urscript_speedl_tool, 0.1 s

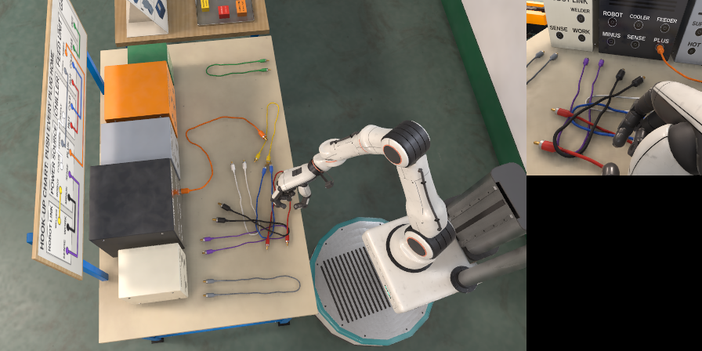R 144 1640 532, -2 88 -48, -100 1 5, 12, tips 24 43 155, 25 90 157, 9 62 105, -14 57 94, -30 56 85. Base. Camera 1683, 2 93 38, 100 -3 0

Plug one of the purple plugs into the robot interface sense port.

speedl(in_tool([0.000, 0.000, 0.000, 0.00, 0.00, 0.00]), a=5)
rq_move(233)
set_thumb([0.000, 0.000, 0.000])
set_index([0.000, 0.000, 0.000])
set_middle([0.000, 0.000, 0.000])
set_ring([0.000, 0.000, 0.000])
set_little([0.000, 0.000, 0.000])
set_base([0.000, 0.000, 0.00])
